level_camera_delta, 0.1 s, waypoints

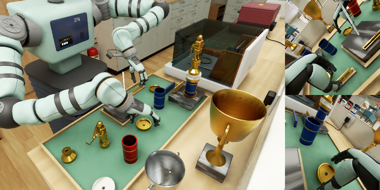R 2 455 449, 5 98 18, 99 -3 -11, 73, tips 13 -4 105, 18 80 106, 3 82 105. L -24 432 670, 0 100 0, -77 0 64, 26, tips 12 -20 104, 18 -59 105, 4 -59 105. Camera 1351, 0 60 80, 100 1 0

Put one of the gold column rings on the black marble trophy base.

R500508499500501501487t500509500i500495499m500492500 L500511500500500500496t500498500i500502500m500501500
